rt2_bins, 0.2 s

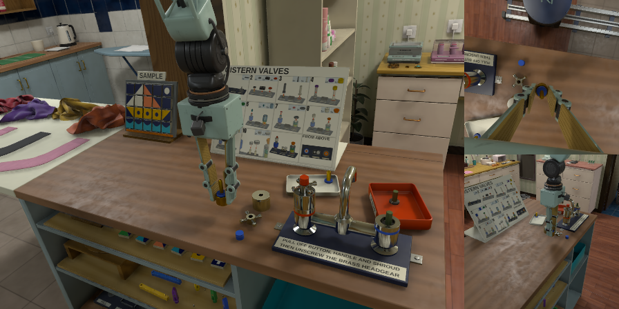R 744 63 931, 0 -1 -100, -2 100 -1, 32. Camera 141 -331 1399, 77 45 -46, 46 -88 -10

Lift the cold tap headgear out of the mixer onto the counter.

0 127 130 112 128 128 128 223
